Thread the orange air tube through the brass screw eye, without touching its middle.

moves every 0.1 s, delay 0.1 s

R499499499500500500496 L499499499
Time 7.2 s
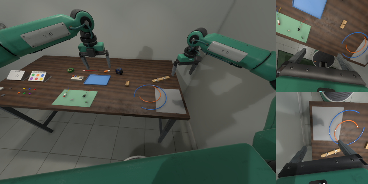C548 R575596373500600500401500488110e639553307 L446579366500600499599500513110e380537302

R496500498500503500500
R491502497500507500491
R486505496500512500500
R481507495500516500493
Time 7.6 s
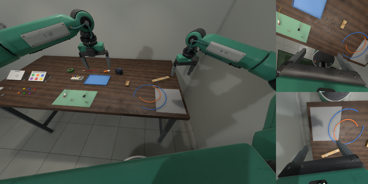C548 R572597372500600500400500494100e638553308 L446579366500600499599500513110e380537302

R479508494500519500500
R479508494500519500494
R479508494501519500500
R479508495501519500494
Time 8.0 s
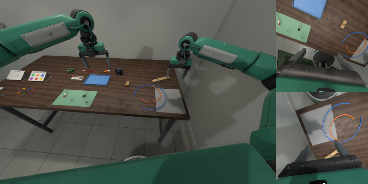C548 R564601370500600500402500521087e635554311 L446579366500600499599500513110e380537302

R479508495500519500500
R479509494500518500494
R479509494500518500500e489500510
R479509494500519500494
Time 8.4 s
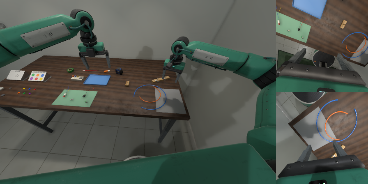C548 R555605368500600500412500548075e631555315 L446579366500600499599500513110e380537302

R480508495500519500500 L500499498
R480510495500519501494
R480510495500519501500
R480510495500519500495
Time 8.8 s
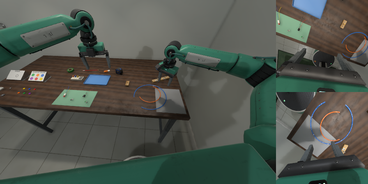C548 R547609367500600500429500570063e627556319 L446579366500600499599500513110e380537302

R480510495501519500500
R480510495501518500495
R481510494500518500500
R481511494500519500495
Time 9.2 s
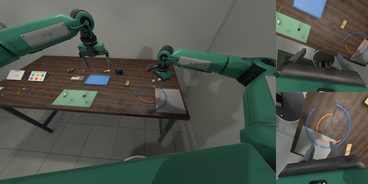C548 R538614365500600500451500587053e622558323 L446579366500600499599500513110e380537302

R482512495500519500500
R482512495500519500496e486504509
R482512495500519500500e485504509
R481513495500519500495e485505509
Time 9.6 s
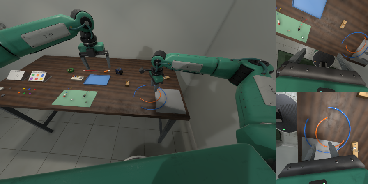C548 R530620363501600500477501597044e616561327 L446580366500600499599500513110e380538302

R482514495500519500500
R482514496501519501497
R483515495501518501500
R484515495500518500497
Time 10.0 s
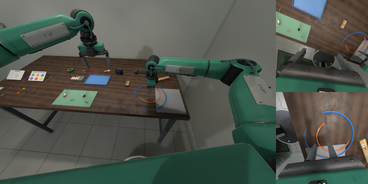C548 R523626362500600500505500600036e610562330 L446579366500600499599500513110e380537302

R485516496500519500500
R484517496500519500500
R486518496500518500500
R487518496500517500500
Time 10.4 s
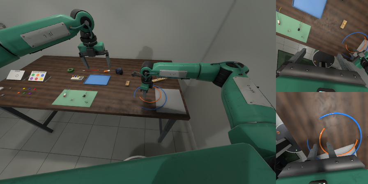C548 R516633360500600499532501595033e604567333 L446579366500600499599500513110e380537302

R491515497501514500500
R494510497501509500500
R497506498500505501500
hold
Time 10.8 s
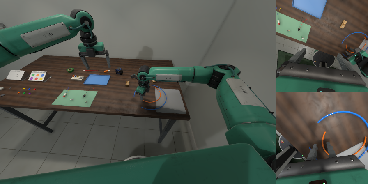C548 R513639359500600500549500587033e600571334 L446579366500600499599500513110e380537302

hold
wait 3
R501498498
hold
hold
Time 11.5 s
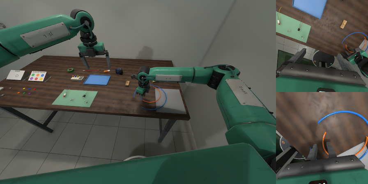C548 R512640359500600499549501587033e601571334 L446579366500600499599500513110e380537302

R500500499500501499500
R502507499500507499500
R504515499500512500500
R505520499500512500500
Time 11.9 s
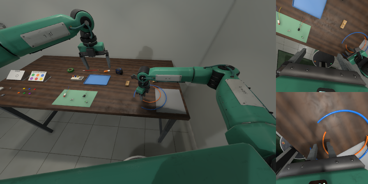C548 R513641359501600499553500585033e600572334 L446579366500600499599500513110e380537302

R504519499501508500500
R501513499
R500508499500501500500
hold
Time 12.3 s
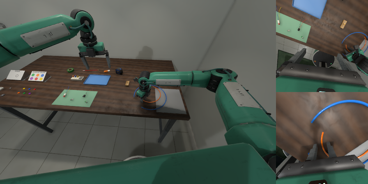C548 R514648359500600500563500578033e601576333 L446579366500600499599500513110e380537302

hold
hold
R500500499500500501467
hold
R500499499500500500500
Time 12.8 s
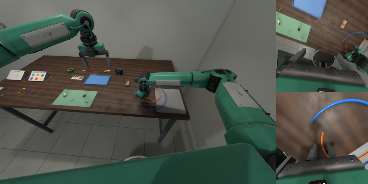C548 R514649359500600500563500578023e601576333 L446579366500600499599500513110e380537302

hold
hold
hold
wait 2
R497488502500502500500
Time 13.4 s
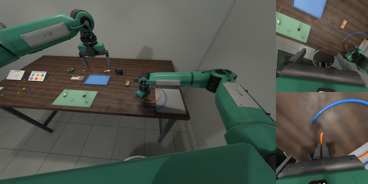C548 R514649359500600499563500578005e601576333 L446579366500600499599500513110e380537302

R491477507500505500500e489487506
R479472516500510500500
R469475523500515500500
R463482527500518500500
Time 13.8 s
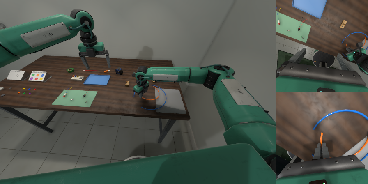C548 R508640364500600499571501570005e597572335 L446579366500600499599500513110e380537302

R462488528501519500500
R462494528501520500500
R463499529501520500500
R463505530501519500500
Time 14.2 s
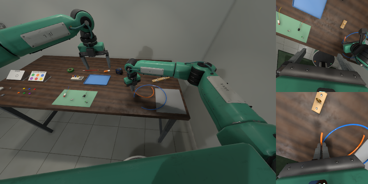C548 R492636377500600499588500547005e579571340 L446579366500600499599500513110e380537302

R465508531501517500500
R476509526501512500500
R490508517501507500500
R499505508
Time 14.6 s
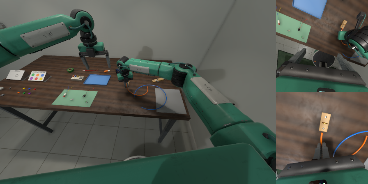C548 R480640389501600499596500528005e559573340 L446579366500600499599500513110e381537302

hold
hold
hold
hold
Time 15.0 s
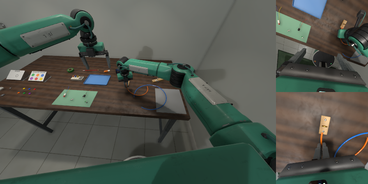C548 R479641390500600500596500526005e557574340 L446579366500600499599500513110e380537302

hold
R501499500
hold
R501499499
hold
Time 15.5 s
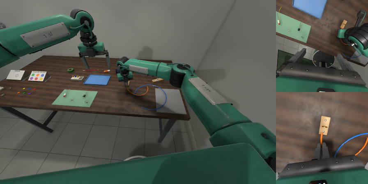C548 R480641390500600500596500526005e557574340 L446579366500600499599500513110e380537302

hold
R504501505 L501499499
R506502511
R504501512500501501500
R502500511500503501500
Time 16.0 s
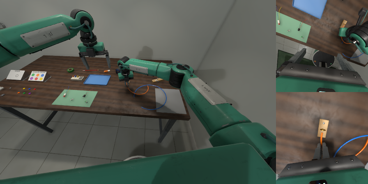C548 R481642394500600499596500526005e556574340 L446579366500600499599500513110e380537302

R501499512501507500500
R500499513501510500500
R499499512500512500500
R500500511500512500500
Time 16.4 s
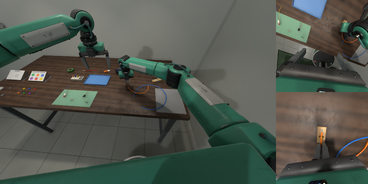C548 R481642399500600500599500515005e552574339 L446579366500600499599500513110e380537302

R500499507501508500500
R501499504501505500500
hold
R501499500
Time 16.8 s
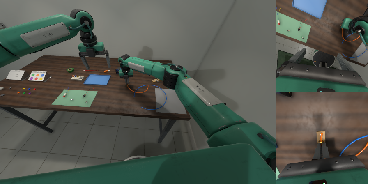C548 R480642402500600500600500504005e548574339 L446579366500600499599500513110e380537302

hold
hold
R501498498500500500531
hold
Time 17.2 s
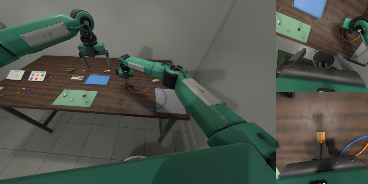C548 R480642403500600500600500504005e548575339 L446579366500600499599500513110e380537302

hold
hold
R502500500500501500500
R502500505501507501500
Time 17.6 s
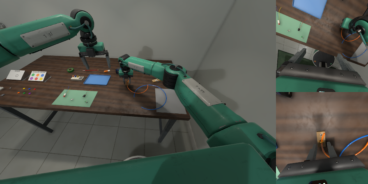C548 R480642403500600500600500504036e548574339 L446579366500600499599500513110e380537302

R502501509502514503500
R503501512503517503500
R504501512504517503500
R503500511504517502500
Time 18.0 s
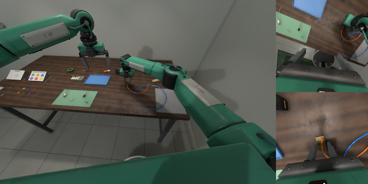C548 R481643407497600503599503484036e547575338 L446579366500600499599500513110e380537302

R503500510503515502500
R502500505502508501500
hold
hold
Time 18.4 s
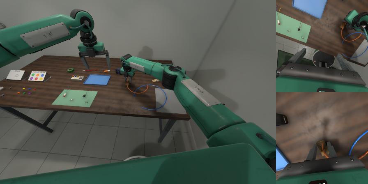C548 R482643411496600508595506468036e547575338 L446579366500600499599500513110e380537302

hold
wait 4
R501498498500501500464
hold
hold
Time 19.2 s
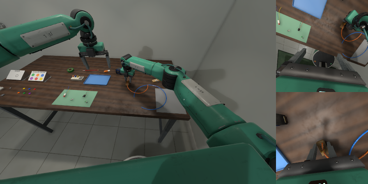C548 R482643411496600508594506468023e547575338 L446579366500600499599500513110e380537302

hold
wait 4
R502499504502503501500
R504499509503507503500
R506498515504512504500
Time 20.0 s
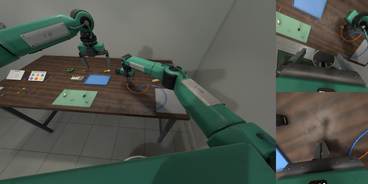C548 R482643411496600509594507466004e547575338 L446579366500600499599500513110e380537302

R508498520506516505500
R509498521506518505500
R511498521506518506500
R511497519505517506500
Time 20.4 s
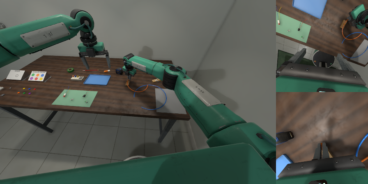C548 R485643419492598517584515448004e548576338 L446579366500600499599500513110e380537302

R512497518504516505500
R510498513502513504500
R506498507501509503500
R503498502
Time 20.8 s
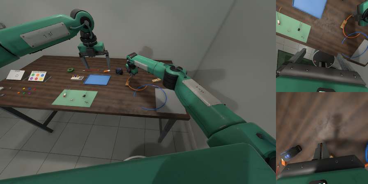C548 R489642427490597524568524431004e548576338 L446579366500600499599500513110e380537302

R502498500
hold
R501499498
hold
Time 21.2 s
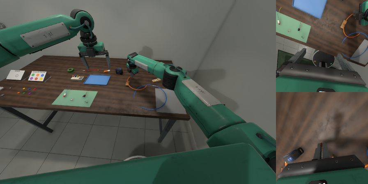C548 R489642429489596525566525429004e548576338 L446579366500600499599500513110e380537302

hold
hold
R501499497
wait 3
R501499498500500500535
hold
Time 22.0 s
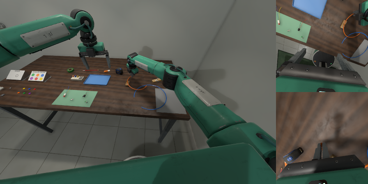C548 R489642428489596525566525429004e548576338 L446579366500600499599500513110e380537302

hold
hold
hold
hold
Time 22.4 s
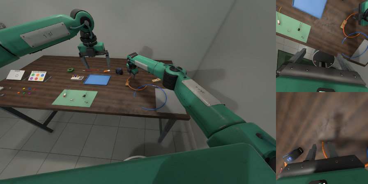C548 R489642428490596525566525429039e548576338 L446579366500600499599500513110e380537302

R502493497501500500512
R503484494
R505471491500500500527
R506459489
R506453487500500500526
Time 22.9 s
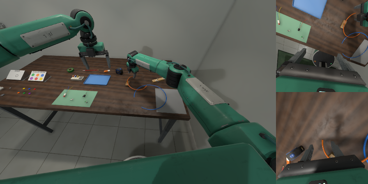C548 R490636427490596525566526429072e553573340 L446579366500600499599500513110e380537302

R506452486
R505457488499500500515
R504466490
R503479493
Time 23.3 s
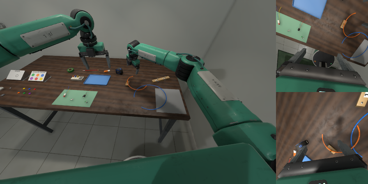C548 R492617422490596525566526429110e563563341 L446579366500600499599500513110e380537302

R501490497
hold
R501499499
hold
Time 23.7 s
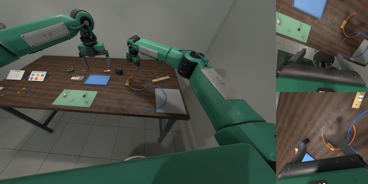C548 R492612420490596525566525429110e564560341 L446579366500600499599500513110e380537302

hold
hold
hold
hold
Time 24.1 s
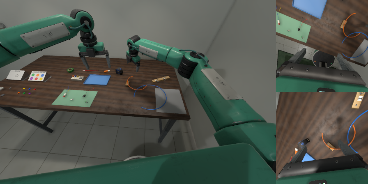C548 R492612420490596525566525429110e564560341 L446579366500600499599500513110e380537302

hold
hold
hold
hold
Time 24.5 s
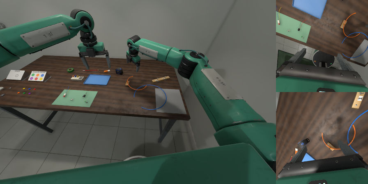C548 R492612420490596525566525429110e564560341 L446579366500600499599500513110e380537302

done
